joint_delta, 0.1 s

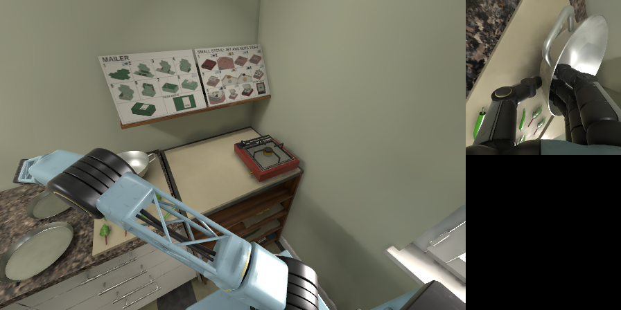R joints -45 56 -8 58 -35 71 105, 822 450 81, 39 -49 -78, 49 -60 63, 0, tips 0 -13 175, 30 12 178, 0 8 177, -30 12 178. Torso joints 472. Camera 18 166 725, 70 -35 -63, -45 -89 0

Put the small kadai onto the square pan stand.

R487502492499470514517500t500522489i500486494m500490495r500486494 T498
